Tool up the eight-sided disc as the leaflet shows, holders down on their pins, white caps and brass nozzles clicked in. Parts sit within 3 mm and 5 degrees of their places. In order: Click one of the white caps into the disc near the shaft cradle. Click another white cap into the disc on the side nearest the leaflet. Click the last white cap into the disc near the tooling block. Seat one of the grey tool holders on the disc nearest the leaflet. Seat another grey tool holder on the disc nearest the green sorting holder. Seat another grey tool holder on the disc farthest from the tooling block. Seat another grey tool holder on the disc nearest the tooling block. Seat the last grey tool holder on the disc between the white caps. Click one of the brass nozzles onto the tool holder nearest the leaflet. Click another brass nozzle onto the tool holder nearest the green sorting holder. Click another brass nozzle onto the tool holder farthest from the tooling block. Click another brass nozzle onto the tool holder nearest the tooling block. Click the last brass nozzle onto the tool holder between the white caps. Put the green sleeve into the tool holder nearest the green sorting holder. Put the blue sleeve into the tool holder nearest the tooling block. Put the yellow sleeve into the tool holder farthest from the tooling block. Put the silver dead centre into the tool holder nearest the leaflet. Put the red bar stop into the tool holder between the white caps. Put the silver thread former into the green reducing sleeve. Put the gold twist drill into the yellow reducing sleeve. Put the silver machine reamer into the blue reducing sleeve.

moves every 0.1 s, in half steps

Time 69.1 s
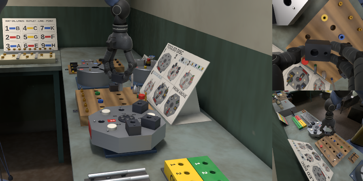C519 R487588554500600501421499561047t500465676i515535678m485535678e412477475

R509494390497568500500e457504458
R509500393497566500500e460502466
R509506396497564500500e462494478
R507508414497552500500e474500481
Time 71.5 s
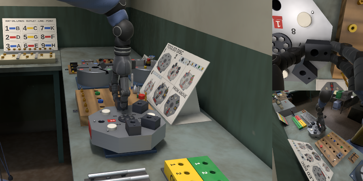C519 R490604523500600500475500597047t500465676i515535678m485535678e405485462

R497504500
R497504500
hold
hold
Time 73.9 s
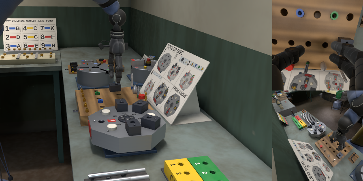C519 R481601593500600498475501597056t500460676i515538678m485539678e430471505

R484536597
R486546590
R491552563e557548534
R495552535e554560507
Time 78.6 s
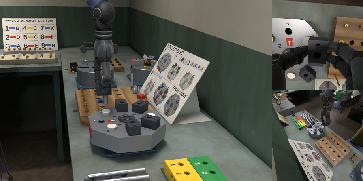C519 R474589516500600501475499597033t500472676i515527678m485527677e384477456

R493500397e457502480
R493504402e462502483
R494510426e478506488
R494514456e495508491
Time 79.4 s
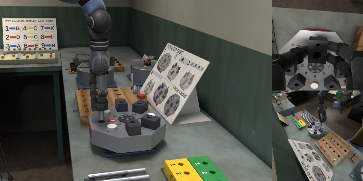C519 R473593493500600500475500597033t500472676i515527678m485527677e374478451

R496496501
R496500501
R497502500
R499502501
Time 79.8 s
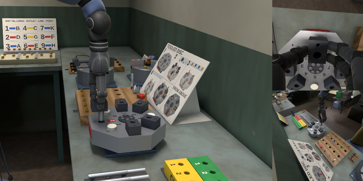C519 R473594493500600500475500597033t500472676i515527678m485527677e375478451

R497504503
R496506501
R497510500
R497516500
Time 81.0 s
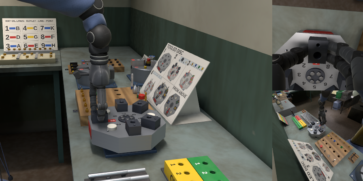C519 R473605493500600500475500597033t500472676i515527678m485527677e378483448

R496500501
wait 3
R499496501t500518494i500485496m500485496
Rt500500501i500499500m500499500
R499494501t500499500i500501500m500501500
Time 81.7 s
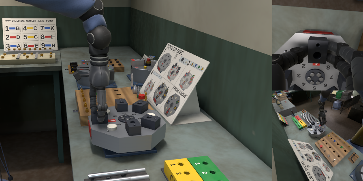C519 R473605493500600500475500597035t500471676i515528678m485528678e378484448

R497490500t500498500i500503500m500503500
R497478500t500497499i500503500m500504500
R497464500t500495500i500506500m500505500
R497456500t500495500m500505500
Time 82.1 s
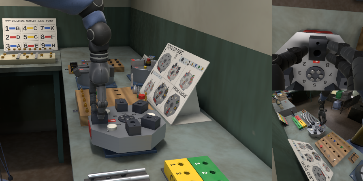C519 R473602493500600500475500597043t500467676i515532678m485532678e377482449

R499458501t500497500m500503500
R497474503t500499500
R497490500
hold
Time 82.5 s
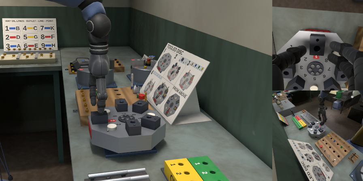C519 R473596493500600500475500597049t500464676i515535678m485535678e375479450

hold
Rt500499501m500501500
Rt500492503i500508502m500508502
Rt500474506i500526505m500526505
Rt500456503i500538503m500541503
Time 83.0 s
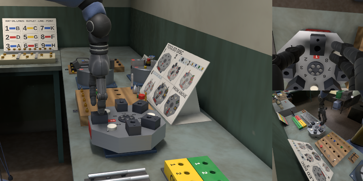C519 R473596493500600500475500597066t500455679i515544681m485543681e375479450

Rt500458499i500546498m500542499
Rt500468494m500533495
Rt500482495i500519496
Rt500491497
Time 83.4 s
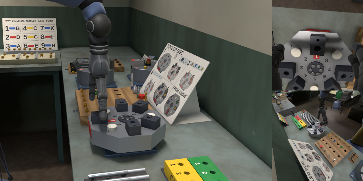C519 R473596493500600500475500597152t500411677i515588679m485587679e375479450

hold
Rt500505500i500497499m500496500
R497492506t500506500i500496499
R495488510500498500500m500495500
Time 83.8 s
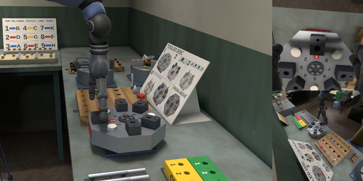C519 R473596493500600500475500597152t500412677i515586678m485586679e375479450

R492486518500496500500t500504500i500496500m500496500
R489488527500492500500t500504500i500495500m500496500
R486488535500490500500i500495500m500496500
R485490542500488500500t500503500i500495500m500496500
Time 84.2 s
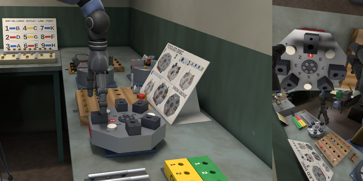C519 R471594499500600500470500595142t500417677i515581678m485581679e376478451

R483490549500488500500t500503500i500496500m500497500
R483492552500488500500t500503500i500495500m500497500
R483494552501486499500t500503500i500496500m500497500
R483494552501486499500t500503500i500496500m500497500
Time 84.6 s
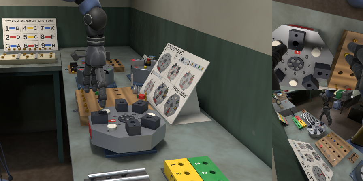C519 R468593509500600499461501592133t500420677i515575678m485577679e378477453

R482494550501486501500t500503500i500496500m500497500
R481496553501486501500t500503500i500496500m500497500e518498510
R481498553503486500500t500503500i500495500m500497500
R483496552503486500500t500503500i500495500m500497500
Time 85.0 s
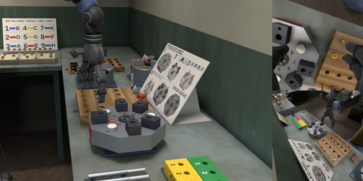C519 R464593521500600500452500588125t500424677i515571678m485573679e381476455

R482496550501486501500t500503500i500495500m500497500
R483498552500486500500t500503500i500495500m500497500
R483498552501486499500t500503500i500495500m500497500
R483498552503486500500t500503499i500495500m500497499
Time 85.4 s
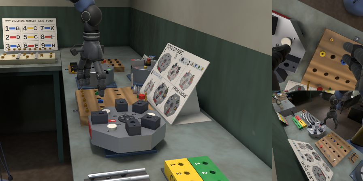C519 R461593532500600500443500582117t500428677i515565678m485570679e385476457

R482498550501486501500t500504499i500495500m500497499
R482500550501486501500t500504500i500495500m500496500
R481500553503486500500t500504500i500495500m500495500
R483500552503486500500t500504500i500495500m500494500
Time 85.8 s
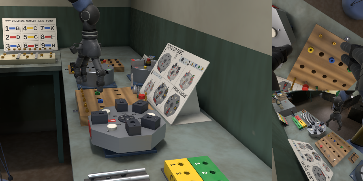C519 R458593541499600500435500576109t500432677i515560678m485566678e391475461

R482502550501486501500t500504500i500495500e528496518
R483502552501486501500t500504500i500495500m500495500e528496521
R483500552503486500500t500504500i500495500m500495500e525498518
R481502553503486500500t500504500i500495500m500494500e528500518
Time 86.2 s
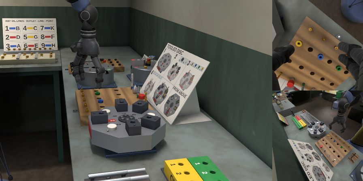C519 R455594554499600501427499568097t500437677i515554678m485560678e396473466

R482502550501486501500t500504500i500495500m500495500
R482504550501486501500t500504500i500495500m500495500
R483502552503486500500t500504500i500495499m500495500
R482502550503486500500t500504500i500495497m500495500
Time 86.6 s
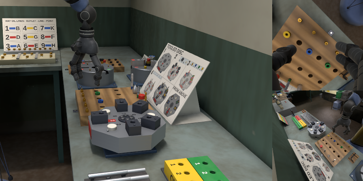C519 R451595565498600501420498560087t500442677i515548678m485554678e403471473

R482504550501486501500t500504500i500495495m500495500
R482506550501486501500t500505500i500494492m500495500
R483506552501486501500t500505500i500495492m500495499
R483506552503486500500t500505500i500496492m500495497
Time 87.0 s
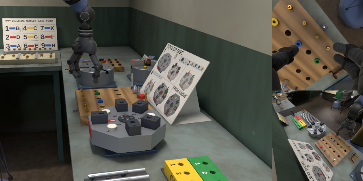C519 R448597576497600501414497551075t500447677i515540670m485548678e409468481

R483508549503488500500t500505500i500496492m500494494
R483508549503488500500t500505498i500496492m500494492
R483510549501486501500t500505496i500495494m500495492
R482510550501486501500t500506493i500495497m500496492
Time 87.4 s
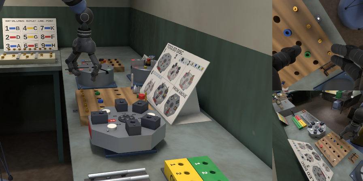C519 R445599587497600501409497542062t500453675i515535661m485540670e415466491

R482512550503486500500t500505493i500495500m500496493e539514529
R483514549501486499500t500505492i500495500m500496493e550530521
R485520545501488499500t500505491i500495500m500495495e547524530
R486522543501488501500t500505492i500495500m500496497e538512538
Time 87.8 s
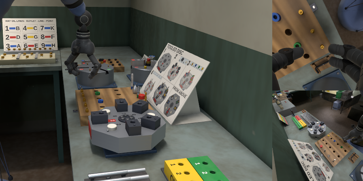C519 R442604597497600501406497533049t500460665i515529660m485534661e423468500

R485524539501490501500t500504493i500495500m500496499e543522531
R486528532501492499500t500503497i500495500m500495500e550540516
R491530520501494499500t500503499i500495500m500495500e542540507
R495528510t500504500i500495500m500495500e528526506
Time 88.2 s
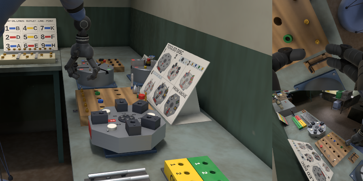C519 R439610604497600500404497527039t500465659i515523660m485529660e432472506

R496520504i500495500m500495500
R496512501t500505500i500495500m500495500
R497504500t500506500i500495500m500495500
Rt500506500i500495500m500495500
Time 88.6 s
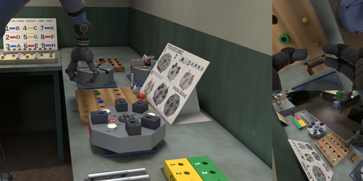C519 R439613605497600501404497526030t500469659i515518660m485524660e434474508

Rt500505500i500495500m500495500
Rt500505500i500496500m500495500
R499498501t500505500m500495500
Rt500505500m500495500
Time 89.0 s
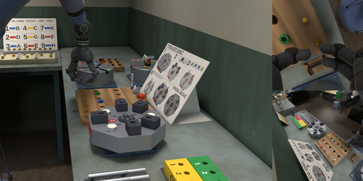C519 R439614605497600501404497526017t500476659i515513660m485518660e434474508

Rt500505500m500495500
Rt500505500m500496500
Rt500505499m500497500
Rt500505499
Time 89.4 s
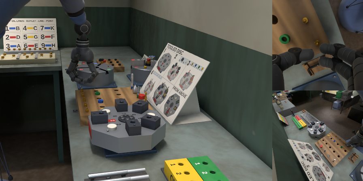C519 R439614605497600501404497526008t500482659i515513660m485513660e434474508

Rt500502498i500498499m500498499
R497502500t500503500i500499500m500499500
R497508500t500504498i500496498m500496498
R497512500t500508496i500493497m500493497
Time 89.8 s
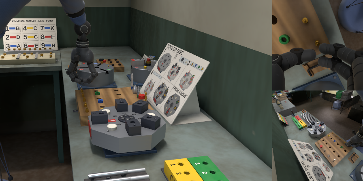C519 R439615604497600501404497526003t500486658i515511659m485511660e435474508

R497514500t500500501i500501501m500501501
R497512500
R499510501
R499508501
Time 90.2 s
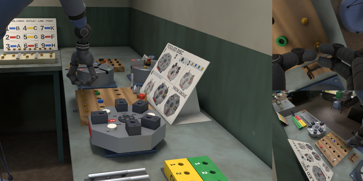C519 R439618604497600501404497526002t500487658i515511660m485511660e436476509

R496508501i500501500m500501500
R496504501
R497502500
hold
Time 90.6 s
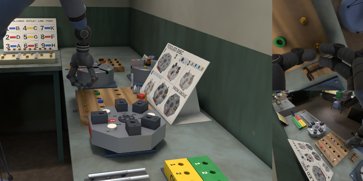C519 R439620604497600501404497526003t500486659i515512660m485512660e437476510

hold
R499498501
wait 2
R497500500
R497506500
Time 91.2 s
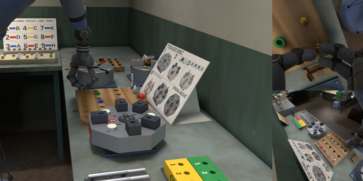C519 R439620604497600501404497526003t500486659i515512660m485512660e437477510

R497510500
R499510501
R499508501
R497506500
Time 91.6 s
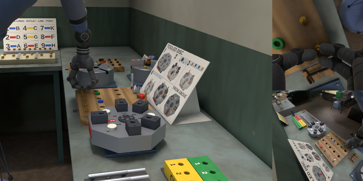C519 R440623605497600501404497526003t500486659i515512659m485512660e439478511

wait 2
Ri500501502
hold
Rt500501500
Ri500502503
R497500500
R497498500t500501499
R497496500
Ri500503503
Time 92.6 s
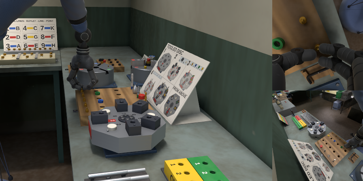C519 R440622605497600501404497526003t500486659i515512660m485512660e439478511

R497496500t500501499
R497498500
R497502500
Rt500500501i500502501
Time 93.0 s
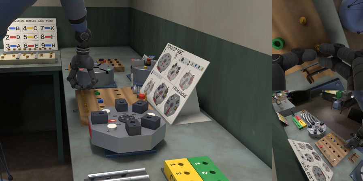C519 R439622604497600501404497526003t500487658i515512660m485512660e439478511

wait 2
R497498500
R497496500t500499501
Rt500499500
hold
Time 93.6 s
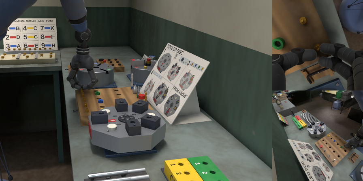C519 R440622604497600501404497526003t500487659i515513661m485512660e439477511

R497498500
R497500500i500501500
R497502500
hold
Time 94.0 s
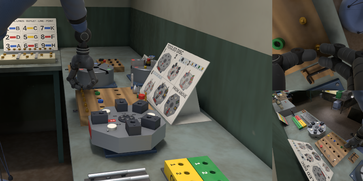C519 R439622604497600501404497526004t500486658i515513660m485512660e439478511

Ri500501501
hold
Ri500500501
hold
Ri500496501m500496500
Ri500495500m500495500
Ri500495500m500495500
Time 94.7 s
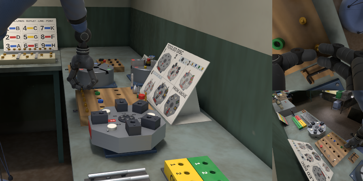C519 R439622604497600501404497526001t500486658i515510660m485509660e439478511

Rt500501500i500500499m500500499
Rt500503499i500499499m500500499
hold
Rt500503499i500498499m500499499
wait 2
R497498500t500501499i500499499
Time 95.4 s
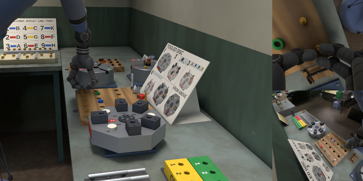C519 R440623604497600501404497526000t500487658i515511660m485508659e439478511

R497496500t500499500i500499500m500500501
Rt500499500i500501500m500501500
R496494501t500499501i500502501m500504501
R496488501
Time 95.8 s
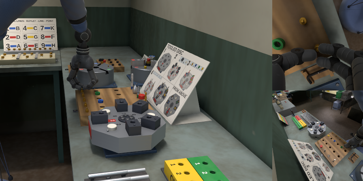C519 R439622604497600501404497526001t500487658i515511660m485509659e439478511

R497484500
R497484500
R499488501
R499492501
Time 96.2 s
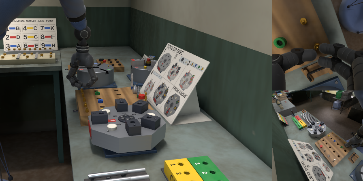C519 R439620604497600501404497526003t500487658i515512660m485512660e437476510

hold
hold
hold
R497502500
R497506500
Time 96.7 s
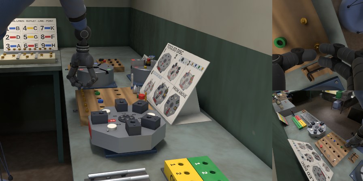C519 R439620604497600501404497526003t500487658i515512660m485512660e437476510

R497508500
R499508501
R499508501
R497506500
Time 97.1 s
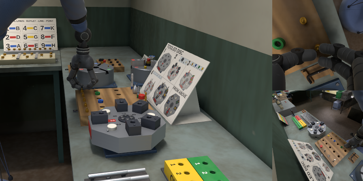C519 R440622604497600501404497526003t500487658i515512660m485512660e438477511

hold
R497500500
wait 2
Rt500504500i500495500m500495500
hold
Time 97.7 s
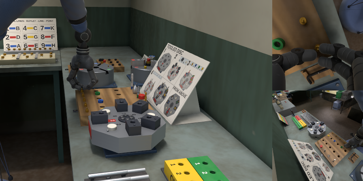C519 R440623604497600501404497526001t500487658i515511660m485511660e439478511

Rt500504500
Rt500499500i500500499m500501500
Rt500501499i500499499m500501499
hold
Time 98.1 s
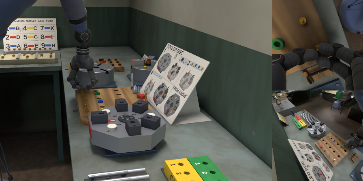C519 R439623604497600501404497526000t500489658i515510660m485508660e439478511

Rt500502499i500497499m500498499
hold
hold
R497486500
R497470500
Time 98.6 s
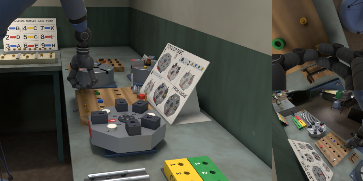C519 R440621604497600501404497526000t500489658i515510660m485506659e438477511

R500452497i500498499m500501500
R506438492t500501500i500498500m500501501
R523430472
R542428452
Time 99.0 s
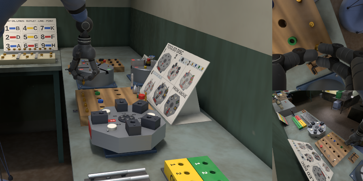C519 R443608600497600501404497526000t500489659i515509660m485507659e431474503

R557438435t500502499i500498499
R564452428
R569464424m500499500
R570470423t500503498m500499499
